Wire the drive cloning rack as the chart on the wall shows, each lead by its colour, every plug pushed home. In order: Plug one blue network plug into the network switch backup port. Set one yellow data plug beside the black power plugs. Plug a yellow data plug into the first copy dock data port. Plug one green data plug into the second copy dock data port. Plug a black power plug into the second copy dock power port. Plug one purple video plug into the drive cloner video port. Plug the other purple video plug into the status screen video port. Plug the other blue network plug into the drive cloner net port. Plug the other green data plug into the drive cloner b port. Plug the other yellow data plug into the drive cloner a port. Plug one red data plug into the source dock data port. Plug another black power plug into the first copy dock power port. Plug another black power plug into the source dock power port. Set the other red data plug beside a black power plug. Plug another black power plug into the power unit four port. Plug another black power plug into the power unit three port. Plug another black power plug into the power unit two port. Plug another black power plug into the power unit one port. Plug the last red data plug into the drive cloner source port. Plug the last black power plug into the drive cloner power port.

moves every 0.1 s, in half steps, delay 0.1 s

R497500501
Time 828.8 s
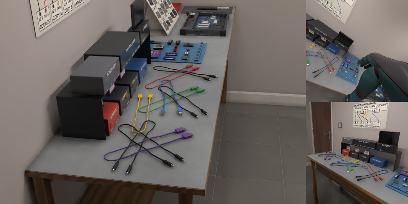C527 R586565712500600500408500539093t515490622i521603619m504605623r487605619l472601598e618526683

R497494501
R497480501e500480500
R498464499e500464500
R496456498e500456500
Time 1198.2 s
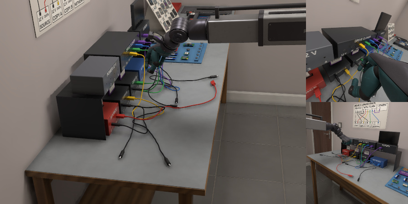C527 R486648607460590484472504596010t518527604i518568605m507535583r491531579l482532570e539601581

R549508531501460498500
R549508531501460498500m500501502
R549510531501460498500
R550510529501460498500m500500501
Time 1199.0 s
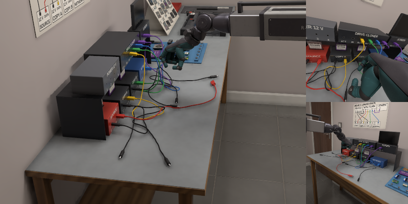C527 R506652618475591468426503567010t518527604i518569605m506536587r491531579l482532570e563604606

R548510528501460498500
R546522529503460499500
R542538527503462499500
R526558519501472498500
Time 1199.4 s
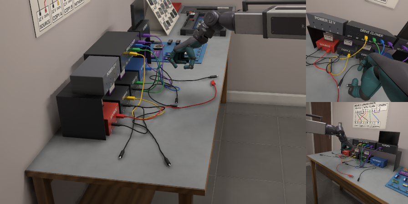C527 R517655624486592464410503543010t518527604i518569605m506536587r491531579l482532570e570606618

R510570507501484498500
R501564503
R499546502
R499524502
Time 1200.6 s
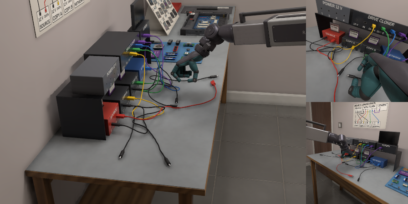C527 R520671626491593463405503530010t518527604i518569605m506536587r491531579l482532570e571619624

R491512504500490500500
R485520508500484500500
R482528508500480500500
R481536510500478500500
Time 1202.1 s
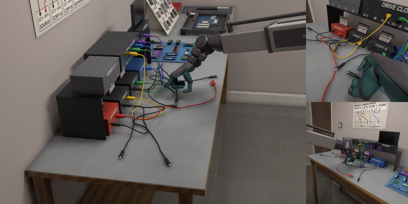C527 R516684628499593462401503510010t518527604i518569605m506536587r491531579l482532570e562631633

R485518494499502497500
R485528494
R489532494501502498500
R493530496
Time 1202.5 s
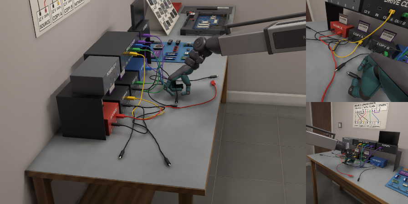C527 R513688627500592462401505511010t518527604i518569605m506536587r491531579l482532570e560634632

R496524500
R499514502
hold
hold
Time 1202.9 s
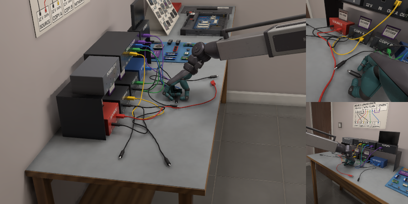C527 R512692627500593462401505511010t518527604i518568605m506536587r491531579l482532570e559637632

Rt500504500i500497501
Rt500505499i500496500
hold
Rt500503500i500496500
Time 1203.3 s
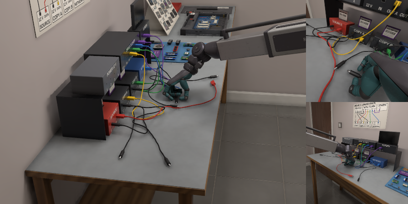C527 R512692627500593463401505511007t518529604i518567605m506536587r491531579l482532570e559637632

Ri500496500
Rt500502500i500496500
Rt500502500i500496500
Rt500503500i501496500
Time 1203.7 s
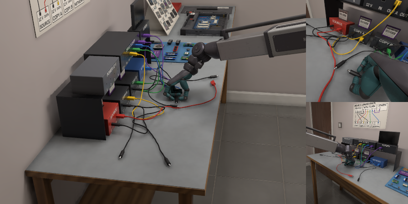C527 R512692627500593463401505511002t518533604i518563604m506536586r491531579l482532570e559638632

Ri501496500
Rt500503500i501496500
Rt500503500i500498500
Rt500502498i500497498r500500499
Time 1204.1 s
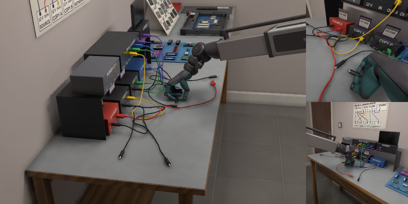C527 R513692627500593463401505511000t518535604i519559604m506536586r491531579l482532570e559638632

Rt501510493i502490493m500499496r500499496l501500498
Rt502516489i503484488m500498496l501499496
Ri503485490m500498496r500499496l502499496
Rt501513493i501489494m501498496r500499496l502499496
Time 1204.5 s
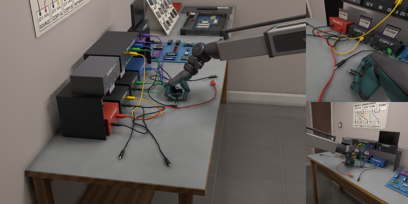C527 R513693627501593462401505511000t518537603i521556602m506535583r491530576l483531567e559638632

R500502500t501509495i500494498m501498496r500499496l502500496
R500504500m500499496r500499496l501499496
R500506500t501510494i501493496m500499496r500499496l501499496
Rt501511493i502490495m500499496r500499496l500499497
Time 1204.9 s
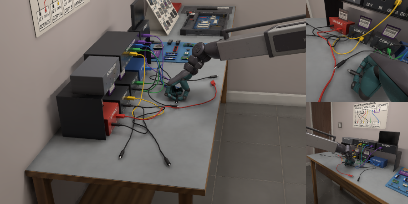C527 R513693627501593462401505511000t518537604i519557603m507533579r492529572l484530562e559638632

Rt502513491i503488493m500499496r500499496
Rt502515490i503487492m500499496r500499496l500501499
Rt502517488i503485490m500499496r500499496l500501499
Rt503519487i504484489m500500497r500500496l500501499
Rm500500497l500501499
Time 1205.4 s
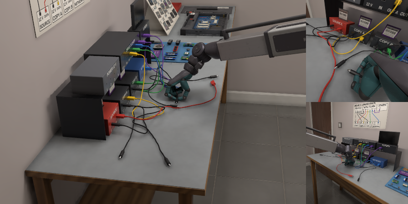C527 R513693627501593462401505511000t518537604i519557602m507532573r492528568l484530559e559638632

R498500499m500501498r500500497
R498486499i503485490m500501498r500500497
R500466500
R500444500t502515489i503488493m500500499l500500499
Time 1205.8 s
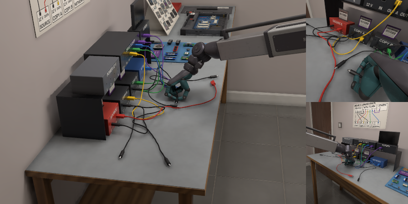C527 R513692627501593462401505511000t518537604i519556602m507532570r492528565l483531557e559637631

R500426500500502500500t501511492i501493496r500500497
R499410502500504500500t501509494i501494498
R498398499t501510493i501493497r500501498
R497392494499504502500t501512492i502490495l501500501
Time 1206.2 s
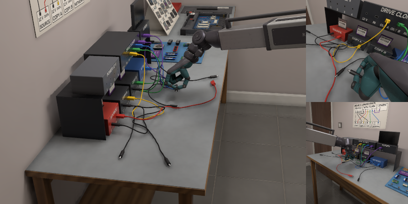C527 R513679627500593463401505512000t518537604i519557603m507532570r492528564l483531556e560624630

R488398475499506502500t502513490i503488492
R472412451498510499500t502515489i503486491
R458432430498512499500t502517487i503485489
R451452414499512502500t502519485i504484488
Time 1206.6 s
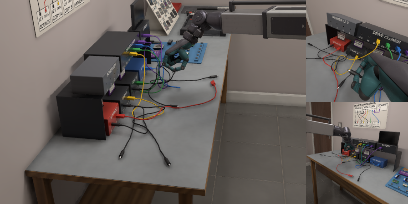C527 R510655621498593463402505517000t518537604i519557603m507532569r492529563l483531556e559606624

R447466408499512502500
R446468407500514500500t502521485i503483488
R444468406500514500500
R446466407499514502500
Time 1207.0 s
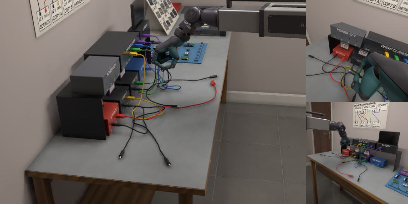C527 R500647605495593463403504525000t518538604i519556603m507532569r492529563l483531556e552599606

R447466408499514502500
R448468411499514502500
R455474435499520502500
R471488478497530501500
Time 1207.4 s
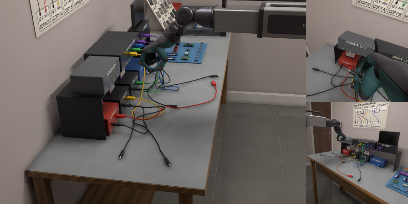C527 R488640583490593464407504536000t518538605i520556603m507532569r492529563l483531556e544593587

R485498510496538503500
R489502521498540504500
R488502518499540502500
R488504518497540501500
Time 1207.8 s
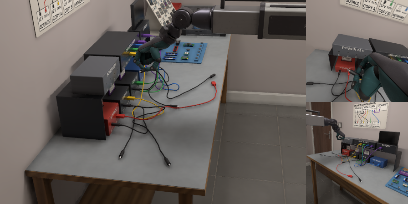C527 R483638581480592466419504558000t518538605i520556603m507532569r492529563l483531556e542592579

R489504521499540502500
R487504520499540502500t503521483
R487502520499540502500
R487502520499540502500
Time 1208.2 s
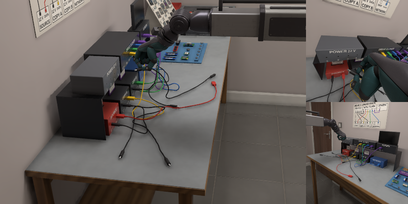C527 R480638585471591471436504577000t518538605i520556603m507532569r492529563l483531556e539593574

R487504520499540502500
R487504520499540502500
R487502520500540500500
R486502517500540500500
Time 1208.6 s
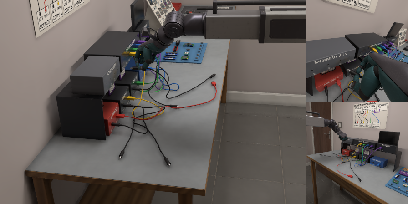C527 R477639589461590481464504593000t518538605i520556603m507532569r492529563l483531556e534594570

R486502517499540502500
R487502520501540503500
R487502520501540503500
R486504517499538502500
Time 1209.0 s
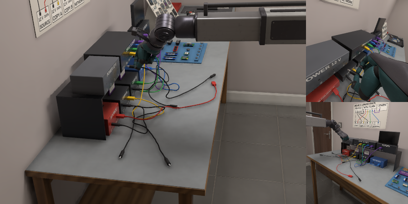C527 R474639593456590493492504600000t518538605i520556604m507532569r492529563l483531556e526594567

R484508517500534500500
R482514517500530500500t502517487i502487492
R479520514500520500500t502513490i501491495l501500500
R479524509500510500500t502511491i501493496
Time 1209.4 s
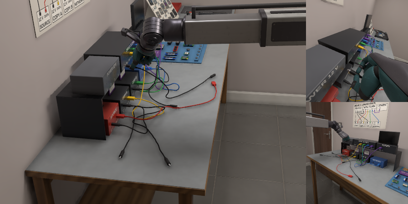C527 R470641597455589504517505598000t518538605i520556604m507532569r492529563l483531556e516596565

R486520506l500500501
R494510503
R498502504
hold
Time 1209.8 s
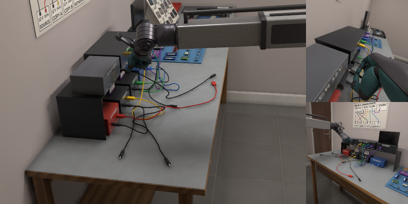C527 R467645598455589506522505597000t518538604i520557604m507532569r492529563l483531556e512599565

hold
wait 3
R495500502499498497500
R489500503499498493500
R486500504
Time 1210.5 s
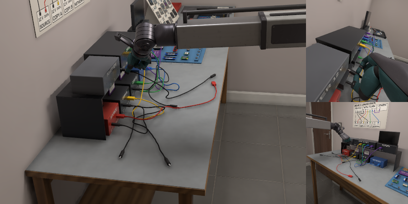C527 R466645598456590505521505598000t518538604i520557604m507532569r492529563l483531556e511599565

R489500503
R492500502
R494500503
hold
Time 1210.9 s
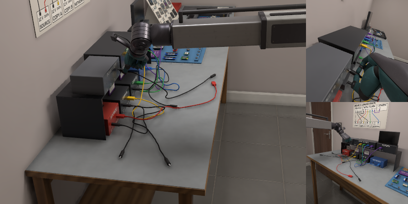C527 R464645598458591505521504598000t518538604i520557604m507532569r492529563l483531556e508599565

Rt501513491i501490495l501500501
Rt502515489i502489494
Rt503517487i503487492
Rt503518486i504485491
R498500504t503520484i504484489
Rt503521483i504483488
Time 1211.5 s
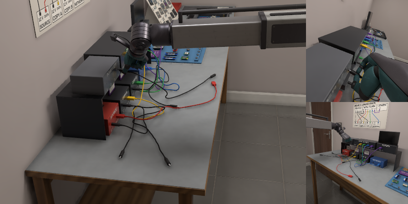C527 R464645598458590505521504598000t518538604i519557604m507532569r492529563l483531556e507599565

hold
R498498504
R498494504
R498490504
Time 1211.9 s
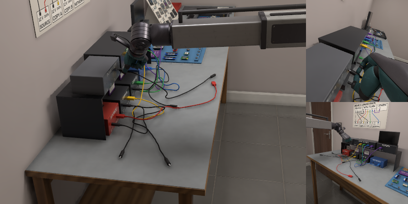C527 R464645598458590505521504598000t518538604i519557604m507532569r492529563l483531556e507599565

hold
hold
R495500504500500504500
R491500504501500507500
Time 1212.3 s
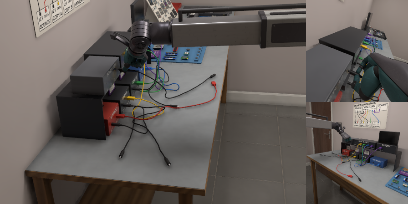C527 R464644599458591505521504598000t517538604i519557604m507532569r492529563l483531556e507598566

R489500503501500510500
R489500503501500510500
R489498503
R489496503
